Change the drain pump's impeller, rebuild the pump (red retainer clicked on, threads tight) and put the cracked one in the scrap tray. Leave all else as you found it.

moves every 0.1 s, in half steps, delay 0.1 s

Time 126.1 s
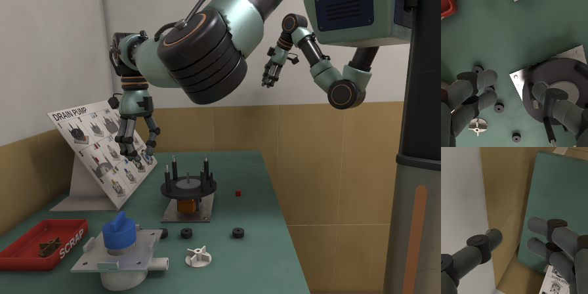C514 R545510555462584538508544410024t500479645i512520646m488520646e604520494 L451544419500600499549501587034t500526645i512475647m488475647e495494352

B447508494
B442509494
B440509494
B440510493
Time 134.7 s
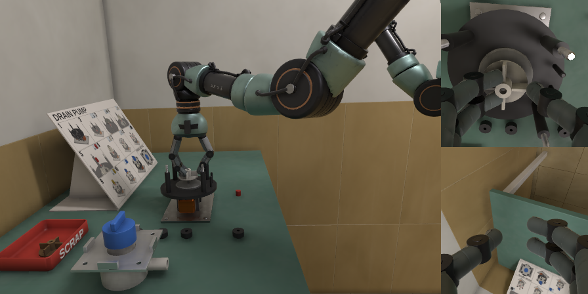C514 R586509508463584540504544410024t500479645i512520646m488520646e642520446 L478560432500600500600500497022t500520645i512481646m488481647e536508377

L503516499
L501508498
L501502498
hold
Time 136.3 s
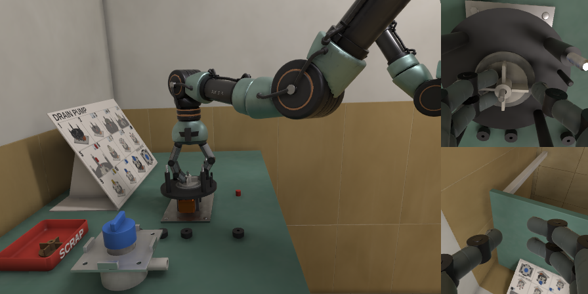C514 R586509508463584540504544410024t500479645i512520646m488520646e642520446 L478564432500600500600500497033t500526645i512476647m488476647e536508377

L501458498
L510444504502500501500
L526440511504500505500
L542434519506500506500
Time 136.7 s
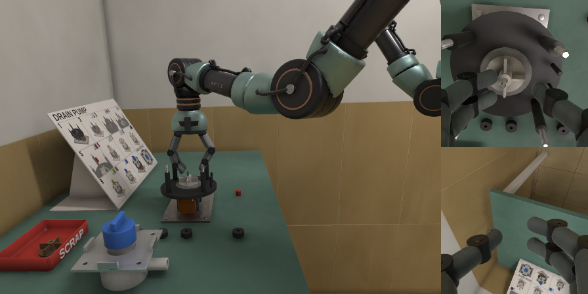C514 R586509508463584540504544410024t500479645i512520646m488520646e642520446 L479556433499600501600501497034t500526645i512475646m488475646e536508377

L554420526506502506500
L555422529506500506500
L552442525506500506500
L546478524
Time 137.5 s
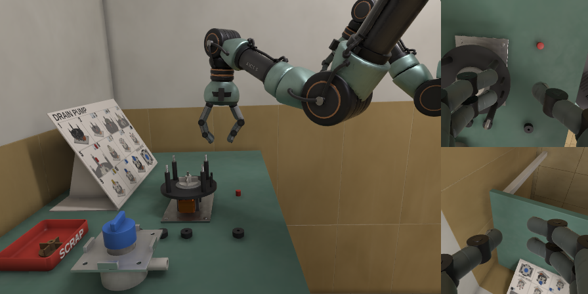C514 R586509508463584540504544410024t500479645i512520646m488520646e642520446 L498543444495600505600505497034t500526645i512475646m488475646e552511385

L541592521496500495500
L536582518496500495500
L528564515496500495500
L515534509498500496500
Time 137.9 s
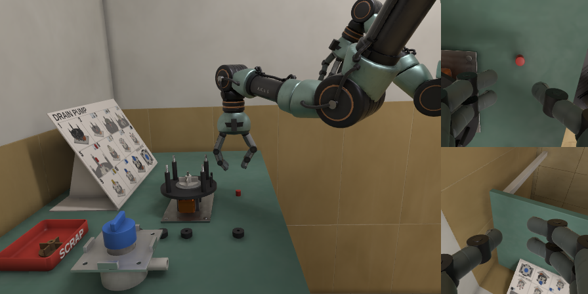C514 R586509508463584540504544410024t500479645i512520646m488520646e642520446 L507564448501600501600500497034t500526645i512475646m488475646e558512387

L508514503
hold
hold
hold
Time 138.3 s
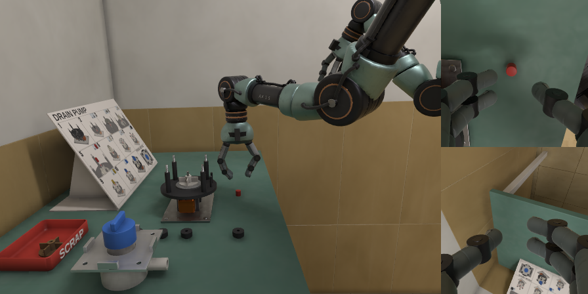C514 R586509508463584540504544410024t500479645i512520646m488520646e642520446 L509569450502600499600498497034t500526645i512475646m488475646e558512388

L501516498502500501500t500496500i500505500m500505500
L501534498502500504500
L499544497t500496500i500505500
L501546498501502503500t500497499i500503499m500503499
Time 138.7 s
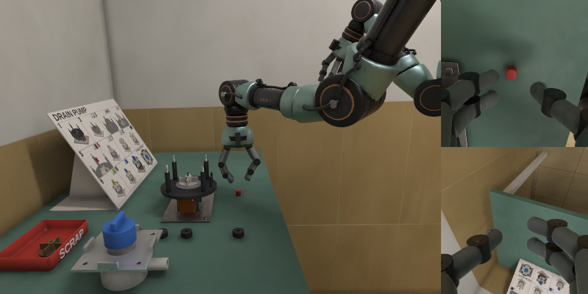C514 R586509508463584540504544410024t500479645i512520646m488520646e642520446 L509573450501600500600499497028t500523645i512478647m488478646e559512387

L501538498t500485495i500512496m500512496
L501528498t500497499i500503499m500503499
L499514497t500488496i500510497m500509497
Lt500506503i500495502m500495502
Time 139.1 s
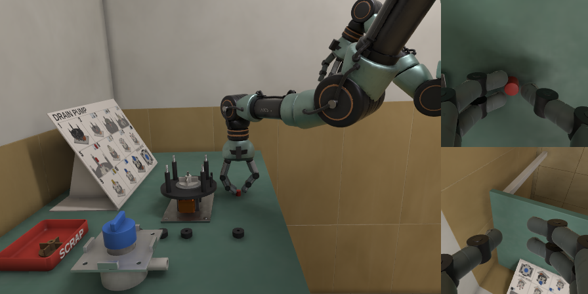C514 R586509508463584540504544410024t500479645i512520646m488520646e642520446 L509582450500600500600500496010t500514642i512486644m488486644e558512387

L501498498t500506503
Lt500509504i500492503m500494503
Lt500499501i500502501m500501501
Lt500496500m500504500
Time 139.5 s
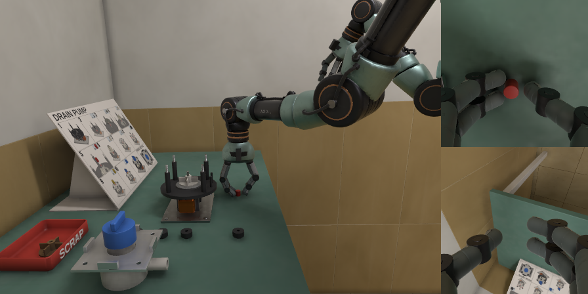C514 R586509508463584540504544410024t500479645i512520646m488520646e642520446 L509582450500600501600500496020t500519645i512482646m488482646e558512387

Lt500494500i500505500m500505500
Lt500495500i500505500m500505500
Lt500495500i500505500m500504500
Lt500495500i500505500m500505500
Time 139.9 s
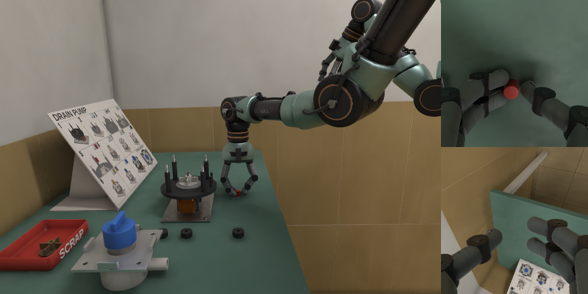C514 R586509508463584540504544410024t500479645i512520646m488520646e642520446 L509582450500600501600500496011t500514646i512487647m488486647e558512387

Lt500499500i500505500m500505500
Lt500498499i500502499m500502499
Lt500494497i500504498m500503498
Lt500491496i500505497m500505497
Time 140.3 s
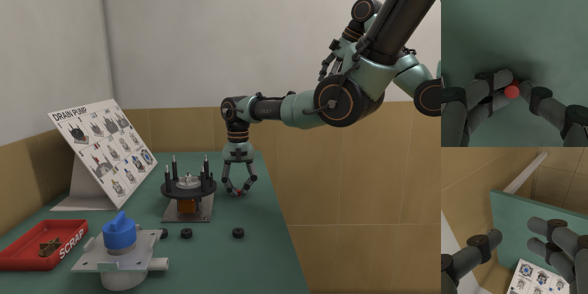C514 R586509508463584540504544410024t500479645i512520646m488520646e642520446 L509582450500600501600500496006t500513646i512490647m488489647e558512387

Lt500491496i500506497
L501492498m500507498
L501486498
L501476498
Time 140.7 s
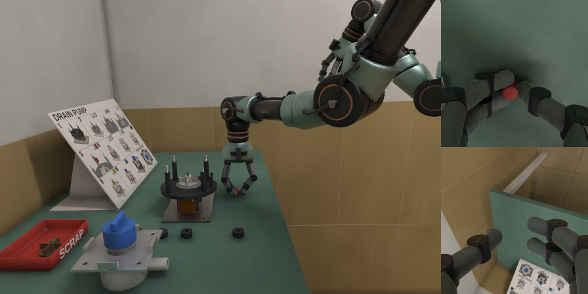C514 R586509508463584540504544410024t500479645i512520646m488520646e642520446 L509582450500600501600500496003t500510645i512492646m488489646e558512387

L502462497m500507497
L501444498499500497500
L501432498499500494500
L500410500499500494500
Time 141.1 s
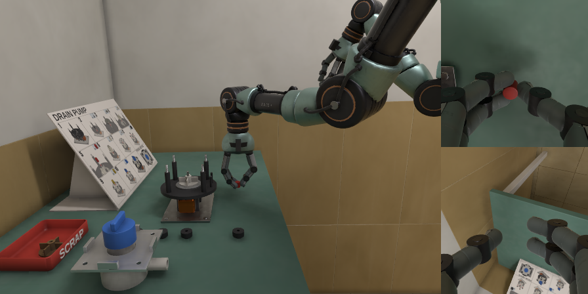C514 R586509508463584540504544410024t500479645i512520646m488520646e642520446 L509574450501600500600499496003t500510645i512492646m488489646e559512387

L500398500500500496500
L496396495
L487410490500500500500
L468434480499500502500
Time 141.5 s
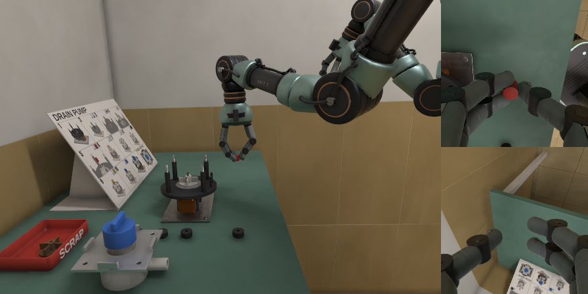C514 R586509508463584540504544410024t500479645i512520646m488520646e642520446 L509553449503600501600497496003t500510645i512492646m488489646e557511389

L446462469499500502500
L423486457499500502500
L411504450499500502500
L407512449501500503500
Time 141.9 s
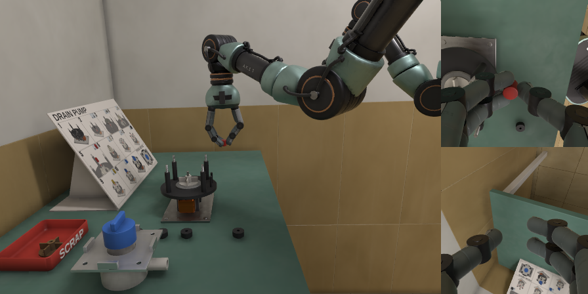C514 R586509508463584540504544410024t500479645i512520646m488520646e642520446 L498544443502600500600498496003t500510645i512492646m488489646e548509387

L416516453
L436512463
L456508473501500503500
L476504485
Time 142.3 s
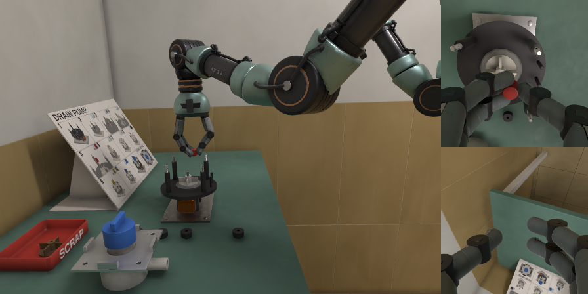C514 R586509508463584540504544410024t500479645i512520646m488520646e642520446 L479547434501600501600499496003t500510645i512492646m488489646e534506379

hold
hold
hold
hold
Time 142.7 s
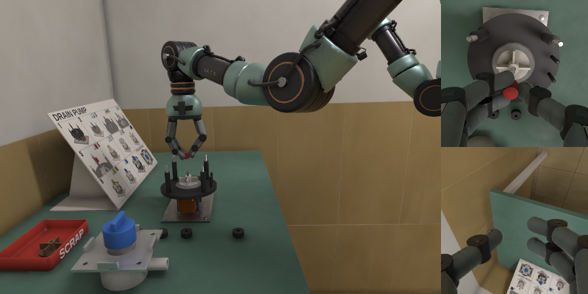C514 R586509508463584540504544410024t500479645i512520646m488520646e642520446 L476548432500600501600500496003t500510645i512492646m488489646e532505377

hold
L503514499
L503532502
L505534503497498501500i500504499
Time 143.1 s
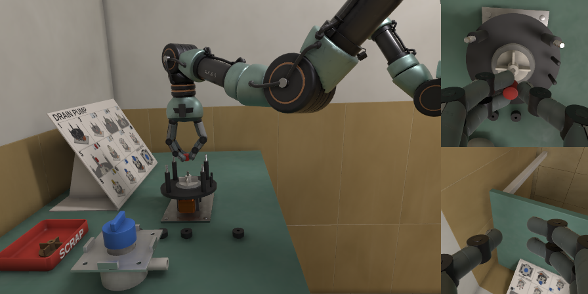C514 R586509508463584540504544410024t500479645i512520646m488520646e642520446 L476551432500600501600500496003t500510645i512492646m488489646e533505377

L504528500
L503522499
L503514499
L503510499
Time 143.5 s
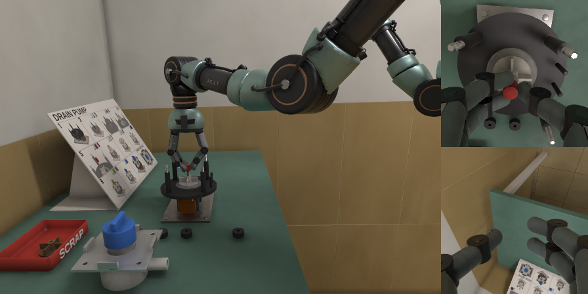C514 R586509508463584540504544410024t500479645i512520646m488520646e642520446 L476557433500600499600500497003t500510645i512491646m488489646e534506378

L501508498
L501506498
L501506498
hold
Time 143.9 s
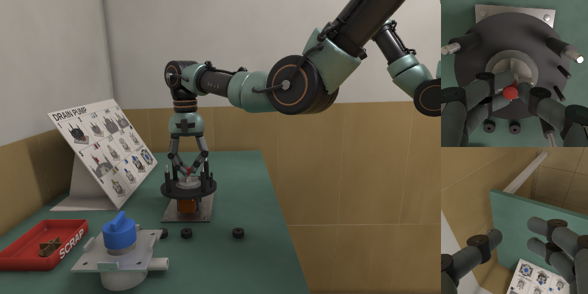C514 R586509508463584540504544410024t500479645i512520646m488520646e642520446 L476559433500600499600500497003t500510645i512491646m488489646e534506378

hold
hold
Lt500494497i500504498m500504498
Lt500500499i500498499m500499499
Lt500507500i500492500m500494500
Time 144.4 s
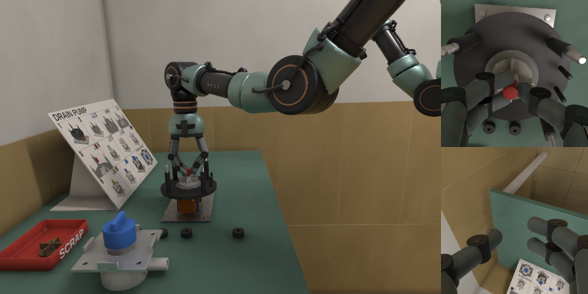C514 R586509508463584540504544410024t500479645i512520646m488520646e642520446 L476559433500600499600500497003t500510645i512491646m488489646e534506378

Lt500510501i500490501m500493501
Lt500509501i500490501m500493501
Lt500505501i500494501
Li500498500m500498500
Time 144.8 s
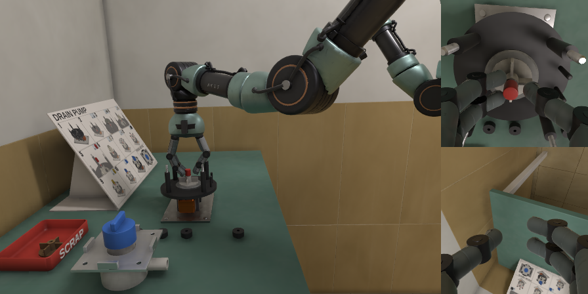C514 R586509508463584540504544410024t500479645i512520646m488520646e642520446 L476559433500600499600500497019t500519645i512483646m488482647e534506378

hold
L502494497
L502488497
L502482497
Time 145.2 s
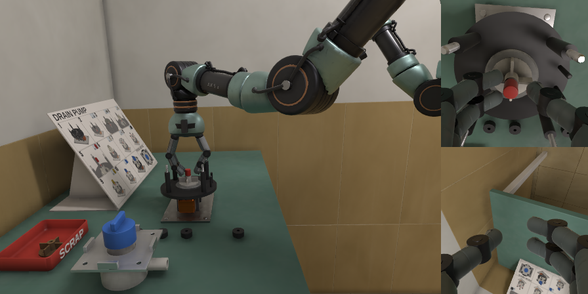C514 R586509508463584540504544410024t500479645i512520646m488520646e642520446 L476559432500600500600500497023t500521646i512481647m488481647e534506378

L501476498
L494478499
L484482499
L477490500
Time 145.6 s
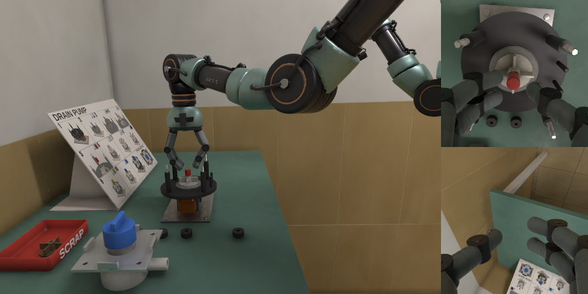C514 R586509508463584540504544410024t500479645i512520646m488520646e642520446 L475555432500600500600500497023t500521646i512481647m488481647e533506378

L474498500
L479504499
L491510499
L501512498
